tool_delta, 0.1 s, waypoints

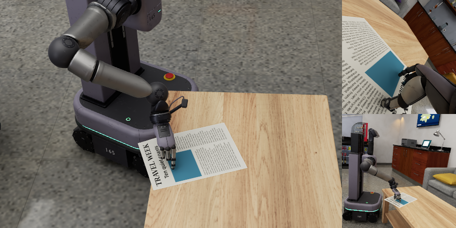R -61 1258 1205, 1 100 0, 19 0 -98, 46, tips 15 -1 104, 13 79 105, 5 36 63, -8 34 56. Camera 1699, -3 67 74, 100 5 0

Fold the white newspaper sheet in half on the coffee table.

R491502502500500511499t498501501i500500500m500500499
